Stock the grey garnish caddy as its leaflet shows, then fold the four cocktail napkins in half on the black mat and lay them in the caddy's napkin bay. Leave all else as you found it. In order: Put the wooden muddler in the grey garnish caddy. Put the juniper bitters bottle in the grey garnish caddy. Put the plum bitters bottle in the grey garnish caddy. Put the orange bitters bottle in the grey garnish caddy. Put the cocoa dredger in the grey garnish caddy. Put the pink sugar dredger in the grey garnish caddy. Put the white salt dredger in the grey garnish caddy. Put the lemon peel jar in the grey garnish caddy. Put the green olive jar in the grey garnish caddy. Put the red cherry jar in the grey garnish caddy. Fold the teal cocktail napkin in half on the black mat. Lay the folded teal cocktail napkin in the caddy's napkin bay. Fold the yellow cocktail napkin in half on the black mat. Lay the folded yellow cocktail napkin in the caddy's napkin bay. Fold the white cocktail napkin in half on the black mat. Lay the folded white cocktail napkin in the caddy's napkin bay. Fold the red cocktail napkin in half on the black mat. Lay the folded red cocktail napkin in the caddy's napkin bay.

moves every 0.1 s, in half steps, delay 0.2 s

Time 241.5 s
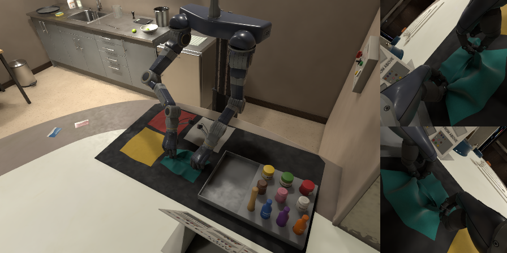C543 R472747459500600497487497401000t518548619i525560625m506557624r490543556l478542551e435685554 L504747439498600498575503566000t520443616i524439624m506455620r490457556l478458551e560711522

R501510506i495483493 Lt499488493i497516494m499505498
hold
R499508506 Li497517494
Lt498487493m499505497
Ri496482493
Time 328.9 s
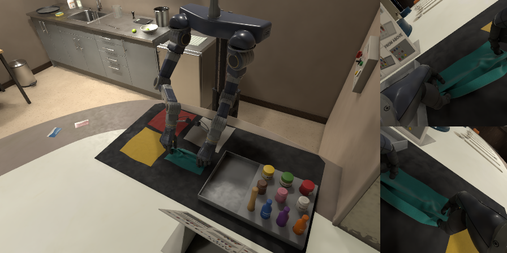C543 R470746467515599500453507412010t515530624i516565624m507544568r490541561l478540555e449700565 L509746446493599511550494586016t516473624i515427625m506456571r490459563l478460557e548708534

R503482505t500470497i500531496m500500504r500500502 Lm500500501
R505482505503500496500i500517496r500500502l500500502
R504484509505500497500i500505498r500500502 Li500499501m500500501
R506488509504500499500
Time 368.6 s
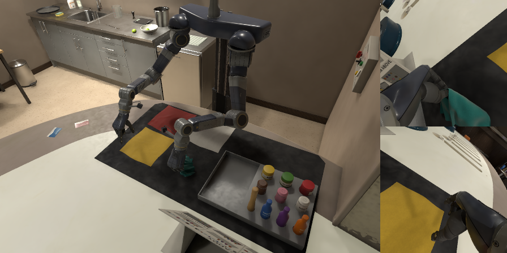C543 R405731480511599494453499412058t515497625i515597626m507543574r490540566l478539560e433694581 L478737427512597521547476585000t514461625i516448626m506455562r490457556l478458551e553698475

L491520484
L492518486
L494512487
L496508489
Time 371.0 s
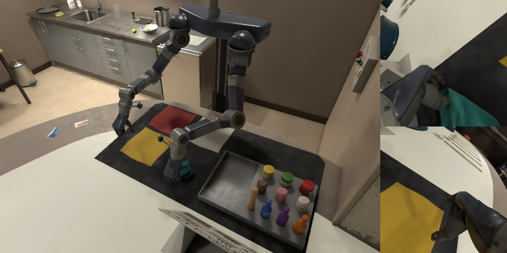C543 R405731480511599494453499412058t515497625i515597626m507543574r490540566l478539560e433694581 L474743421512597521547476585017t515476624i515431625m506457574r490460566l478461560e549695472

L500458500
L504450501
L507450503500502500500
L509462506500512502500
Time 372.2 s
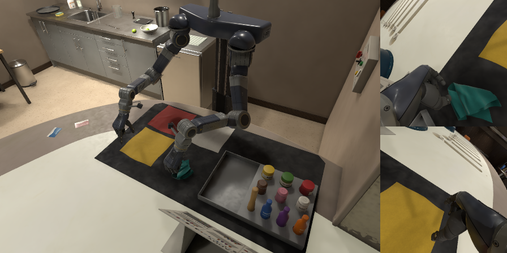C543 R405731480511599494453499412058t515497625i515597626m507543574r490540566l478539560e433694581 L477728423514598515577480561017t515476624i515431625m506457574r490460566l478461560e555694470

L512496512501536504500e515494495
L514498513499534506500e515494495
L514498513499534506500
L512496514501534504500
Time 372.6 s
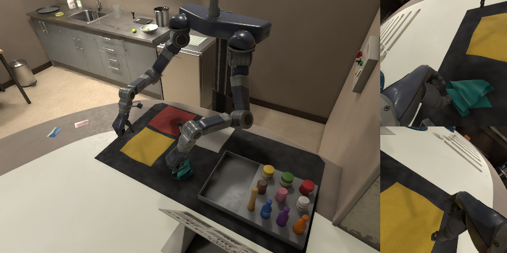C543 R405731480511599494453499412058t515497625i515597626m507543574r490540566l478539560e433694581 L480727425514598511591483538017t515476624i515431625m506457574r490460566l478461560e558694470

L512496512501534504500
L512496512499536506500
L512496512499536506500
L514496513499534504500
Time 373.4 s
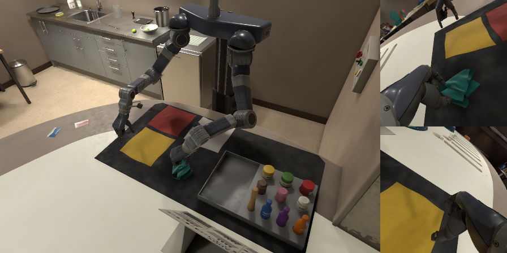C543 R405731480511599494453499412058t515497625i515597626m507543574r490540566l478539560e433694581 L485727430510599504599491486017t515476624i515431625m506457574r490460566l478461560e562693469

L512498512501536504500
L512496512501534506500
L514496513499534506500
L514496513499536504500
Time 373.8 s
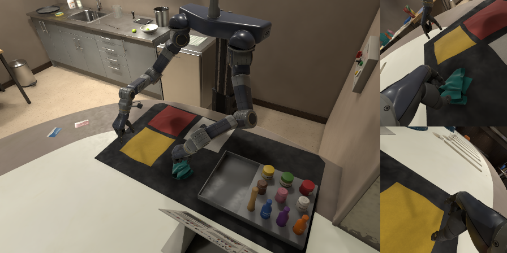C543 R405731480511599494453499412058t515497625i515597626m507543574r490540566l478539560e433694581 L487726432507600502590495458017t515476624i515431625m506457574r490460566l478461560e562691466

L514498513499534504500
L512498512499532504500e499486484
L510496512501530504500
L511496508501526504500
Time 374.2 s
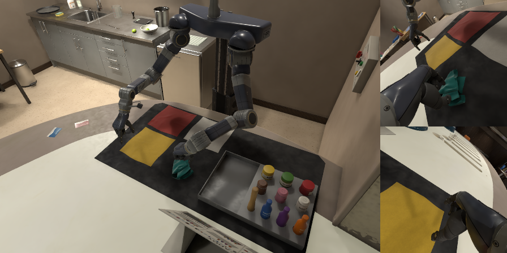C543 R405731480511599494453499412058t515497625i515597626m507543574r490540566l478539560e433694581 L490726434503600499577497436017t515476624i515431625m506457574r490460566l478461560e562689464

L509498508500522502500
L507498507500516502500
L505498507500510502500
hold
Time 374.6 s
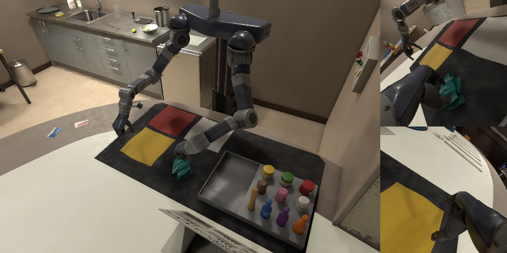C543 R405731480511599494453499412058t515497625i515597626m507543574r490540566l478539560e433694581 L491725436501600499565499424017t515476624i515431625m506457574r490460566l478461560e561687463

L502498502500502500500
hold
hold
hold
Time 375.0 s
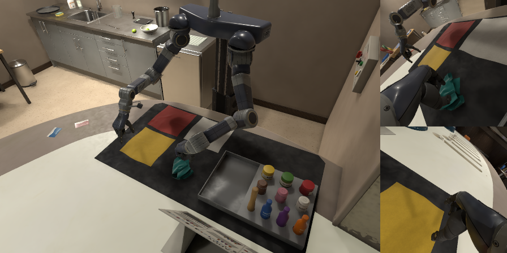C543 R405731480511599494453499412058t515497625i515597626m507543574r490540566l478539560e433694581 L492725436500600499563499422017t515476624i515431625m506457574r490460566l478461560e561687462

hold
L499498504
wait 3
L497504504500502500500
L493510505
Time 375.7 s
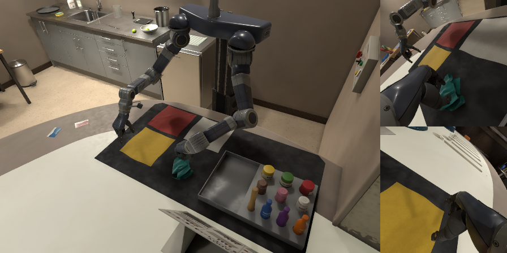C543 R405731480511599494453499412058t515497625i515597626m507543574r490540566l478539560e433694581 L491725436500600499563499422017t515476624i515431625m506457574r490460566l478461560e561687462

L489518506498504500500
L484524507498506498500
L482524507498508498500
L483524505498508500500
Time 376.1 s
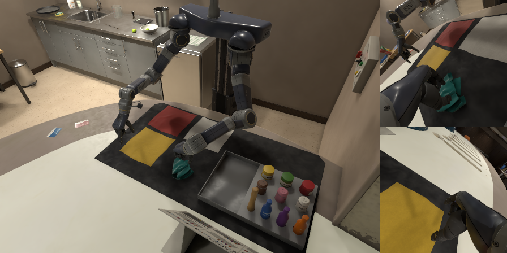C543 R405731480511599494453499412058t515497625i515597626m507543574r490540566l478539560e433694581 L489728437501600499561499421017t515476624i515431625m506457574r490460566l478461560e560687462

L485526505496506499500
L489524506496506499500
L493522507
L495520505
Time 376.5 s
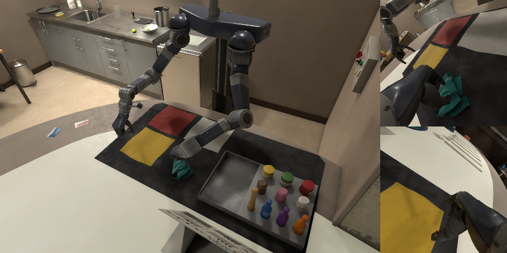C543 R405731480511599494453499412058t515497625i515597626m507543574r490540566l478539560e433694581 L486734437502600497557496418017t515476624i515431625m506457574r490460566l478461560e556687462

L500518502
L502518502500500500500
L502518502
L502518502
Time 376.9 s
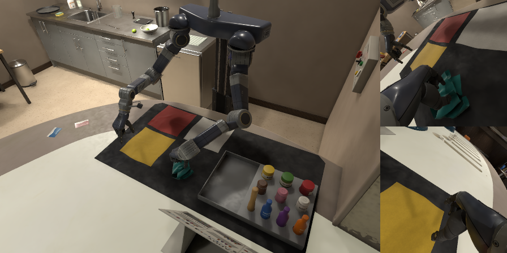C543 R405731480511599494453499412058t515497625i515597626m507543574r490540566l478539560e433694581 L485739438502600497556496417017t515476624i515431625m506457574r490460566l478461560e554687463

L502518502
L502518502
L500514502
L502510502
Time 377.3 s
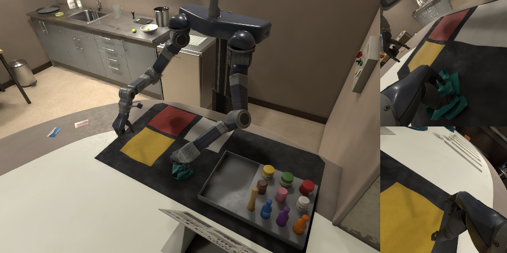C543 R405731480511599494453499412058t515497625i515597626m507543574r490540566l478539560e433694581 L485744438502600497556496417017t515476624i515431625m506457574r490460566l478461560e553688464

L502504502
hold
hold
hold
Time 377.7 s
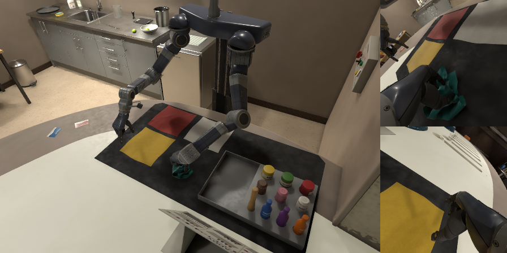C543 R405731480511599494453499412058t515497625i515597626m507543574r490540566l478539560e433694581 L485745438502600497556496417017t515476624i515431625m506457574r490460566l478461560e553688464

L502500502
hold
hold
L502500502
hold
L502502502
Lt500499500
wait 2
Lt500497500i500503500
L502500500t500495500i500504500
L504500499i500505500
Lt500496500i500505500
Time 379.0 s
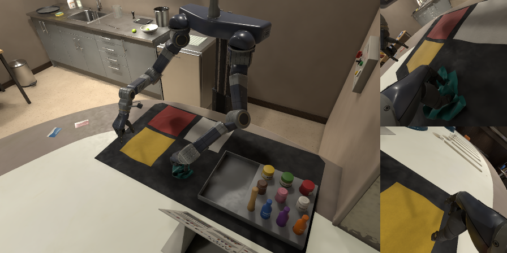C543 R405731480511599494453499412058t515497625i515597626m507543574r490540566l478539560e433694581 L484746438502600497556496417014t515473624i515432625m506457574r490460566l478461560e553688464

L505500497t500496500i501505500
L505502497t500496500i501506500
L505502497t500496500i501507500
Lt500495500i501508500
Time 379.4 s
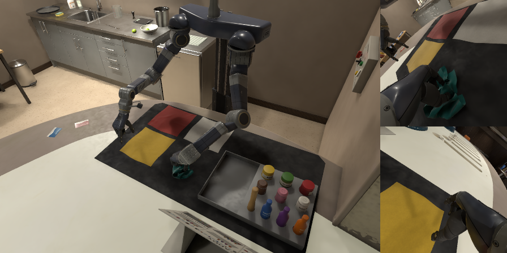C543 R405731480511599494453499412058t515497625i515597626m507543574r490540566l478539560e433694581 L485745437502600497556496417007t515468624i515436626m506457574r490460566l478461560e553688464

L505502497t500495500i500503499
Lt500494500
L505502497t500494500
L505502497t500493499
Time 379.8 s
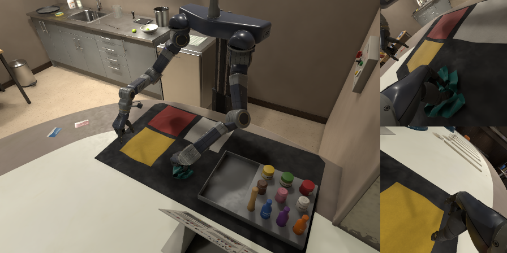C543 R405731480511599494453499412058t515497625i515597626m507543574r490540566l478539560e433694581 L485745436502600497556497417002t515464625i515438626m506457574r490460566l478461560e553688463

L506502499t500492499
L506502499t500492499
hold
L504504499i501504499
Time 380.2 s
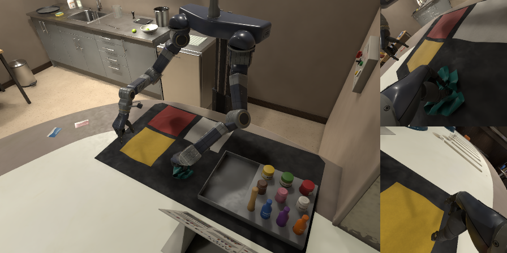C543 R405731480511599494453499412058t515497625i515597626m507543574r490540566l478539560e433694581 L486745436502600497556497417000t514458625i515437626m506456574r490460566l478461560e553688463

Lt501491496i502512497m500500499r500500499l501500499
L504502501t502484493i503520494m500500497r500500497l501500497
Lt503479490i504525491
Lm500500497r500500497l500500497
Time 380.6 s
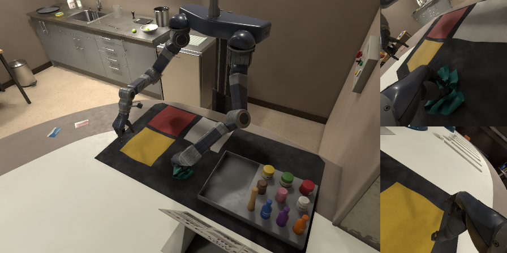C543 R405731480511599493453499412058t515497625i515597626m507543574r490540566l478539560e433694581 L486745435502600497556497417000t515456624i515439626m506456573r490460565l479461558e553687463

Li504522491m500500497r500500497
Lm500500497r500500497l500500498
Lm500500497r500500497l501499498
Lm500500497r500499497l501499498
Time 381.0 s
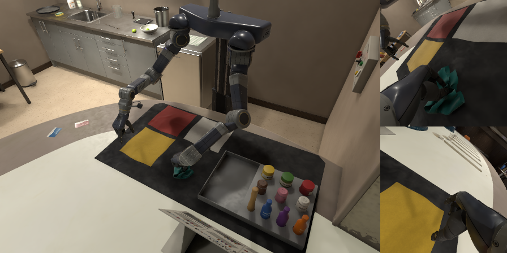C543 R405731480511599494453499412058t515497625i515597626m507543574r490540566l478539560e433694581 L486745435502600497556497417000t515456624i515440626m506456570r490460561l479460555e553688463

L502498502m500500497l500499498
L504490503m500500497r500499498l500500498
L504482501m500500497l500499498
L502474502r499499498
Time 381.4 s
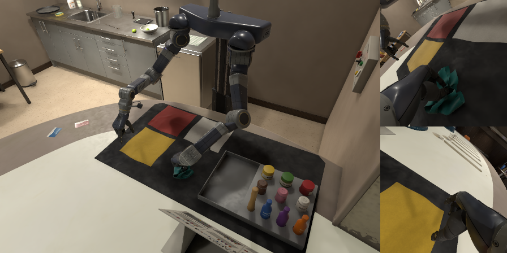C543 R405731480511599494453499412058t515497625i515597626m507543574r490540566l478539560e433694581 L486745435502600497556496417000t515456624i516440626m507456565r490459558l479459552e553688463

L499472504m500499498l500499499
L499472508500498500500r500499499
L496472511502488500500r500499499
L493474515504476503500
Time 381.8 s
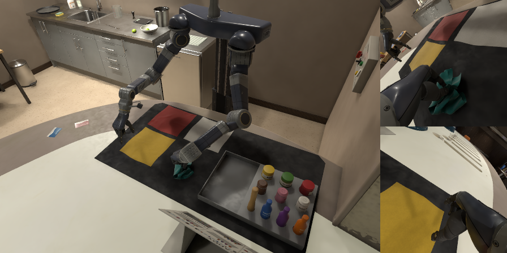C543 R405731480511599494453499412058t515497625i515597626m507543574r490540566l478539560e433694581 L486739436502600497556496417000t515456624i516440626m507455563r490458556l478458551e554687463

L493476517504470503500
L492476519502470502500
L492480519502476502500
L493486515502482502500
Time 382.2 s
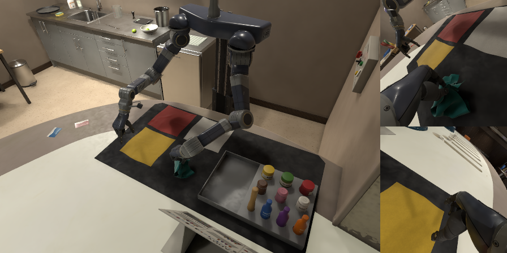C543 R405731480511599494453499412058t515497625i515597626m507543574r490540566l478539560e433694581 L484734439501600499570499428000t514456624i516440626m507455563r490457556l478458551e557690465

L497492507502490500500
hold
L502498502500500500500
hold
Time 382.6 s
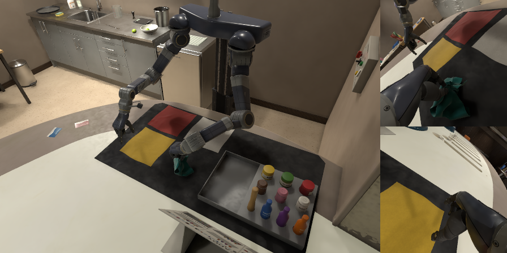C543 R405731480511599494453499412058t515497625i515597626m507543574r490540566l478539560e433694581 L483732441500600500577500437000t514456624i516440626m507455563r490457556l478458551e559693469

hold
hold
R509496504499496504500t500506500i500495500
R520494504497492507500t500511500i500490500
R532492504496488511500t500511500i500490500
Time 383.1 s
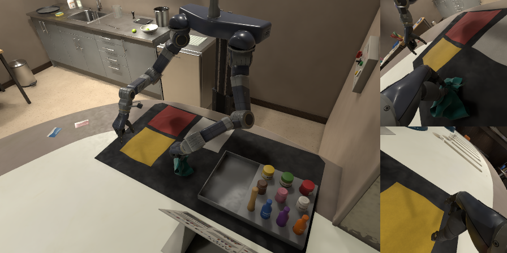C543 R406731480510599493454499411056t515498625i515595626m507543574r490540566l478539560e433694581 L483732441500600500577500437000t514456624i516440626m507455563r490457556l478458551e559693469

R540488505495482515500t500510500i500491500
R548486507494478519500t500510500i500490500
R551486508494478521500t500509500i500490500
R553486508492476521500t500509500i500490500
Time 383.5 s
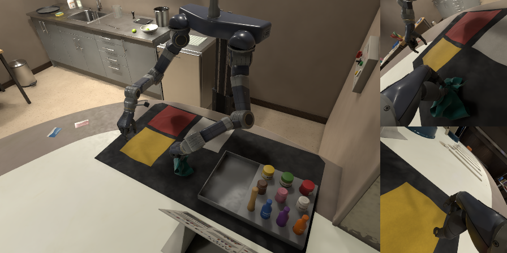C543 R413729480499600490466491406035t515512625i515582626m507543574r490540566l478539560e437698585 L483732441500600500577500436000t514456624i516440626m507455563r490457556l478458551e559693469

R551486508492476519500t500507500e518512522
R551486508494476519500t500502499
R551486508494476521500i500497499
R553486508492476521500t500501500i500499500
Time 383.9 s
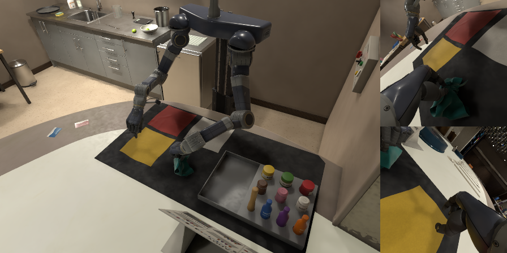C543 R424725481486598484485482403022t515521625i516572626m507543574r490540566l478539560e443701590 L483732441500600500577500436000t514456624i516440626m507455563r490457556l478458551e559693469

R553486508492476519500
R551486508494476519500
R551488508494476521500
R551488508494476521500
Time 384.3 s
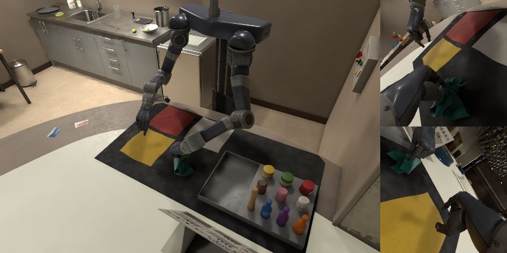C543 R434723482476594476504476403021t515522624i516572626m507543574r490540566l478539560e448704593 L483732441500600500577500436000t514456624i516440626m507455563r490457556l478458551e559693469

R551490508492476519500e511502518
R550492503492476519500
R551494501494476521500
R555496498494476519500
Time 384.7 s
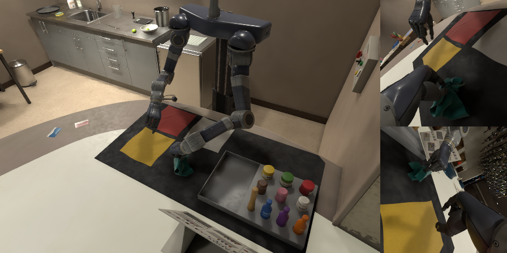C543 R445720483467588466525473407020t515522625i516572626m507543574r490540566l478539560e452705597 L483732441500600500577500436000t514456624i516440626m507455563r490457556l478458551e559693469

R560500495493478517500
R563504491493480517500
R563508487495480517500
R562510485495480517500
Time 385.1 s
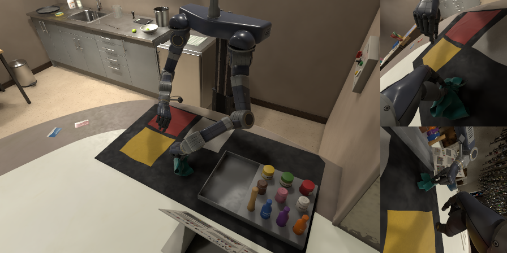C543 R458720480461580454546474415020t515522625i516572626m507543574r490540566l478539560e454706599 L483732441500600500577500436000t514456624i516440626m507455563r490457556l478458551e559693469

R562512483495480517500
R562514483495480517500
R560512483493480517500
R560512485493480517500
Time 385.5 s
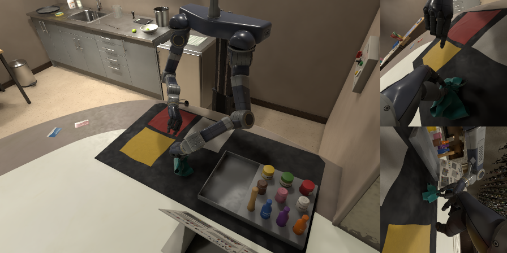C543 R472722476458572445562479424020t515522625i516572626m507543574r490540566l478539560e456707595 L483732441500600500577500436000t514456624i516440626m507455563r490457556l478458551e559693469

R560512483493480515500
R560512483495480515500
R558512484495480517500
R552512483493480517500
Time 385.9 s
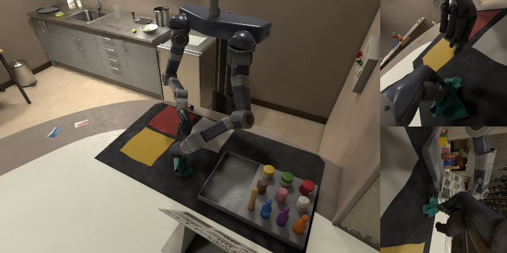C543 R485725471458565436575485435020t515522625i516572626m507543574r490540566l478539560e458708590 L483732441500600500577500436000t514456624i516440626m507455563r490457556l478458551e559693469

R544512484493480515500
R532514480496488509500
R521516475
R513516476
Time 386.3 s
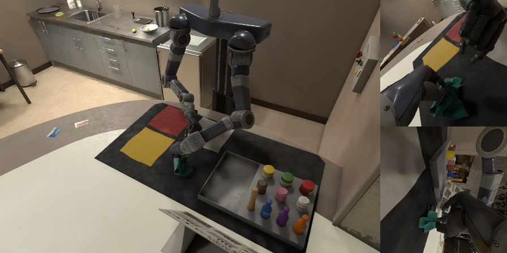C543 R494727467460558429584491446020t515522625i516572626m507543574r490540566l478539560e458707586 L483732441500600500577500436000t514456624i516440626m507455563r490457556l478458551e559693469

R506514477
R502514480
R499512484
R500508488
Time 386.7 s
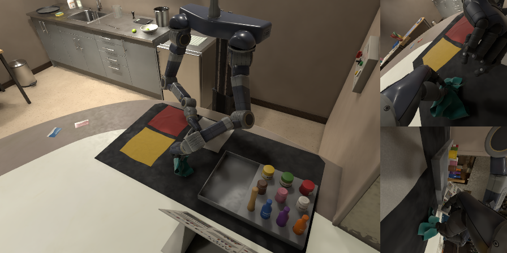C543 R496731461460558429584491446020t515522625i516572626m507543574r490540566l478539560e458707579 L483732441500600500577500436000t514456624i516440626m507455563r490457556l478458551e559693469

R501504492
R500502498
hold
hold
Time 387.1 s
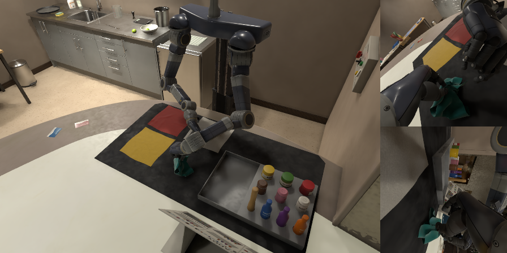C543 R496733458460557429584491446020t515522625i516572626m507543574r490540566l478539560e457706576 L483732441500600500577500436000t514456624i516440626m507455563r490457556l478458551e559693469

hold
hold
R497498506
hold
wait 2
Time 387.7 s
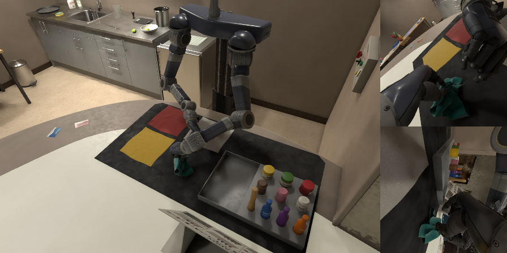C543 R496733458460557429584491446020t515522625i516572626m507543574r490540566l478539560e457706576 L483732441500600500577500436000t514456624i516440626m507455563r490457556l478458551e559693469

R498502498
R496508491
R492512486
R491514484
R491514482500498502500
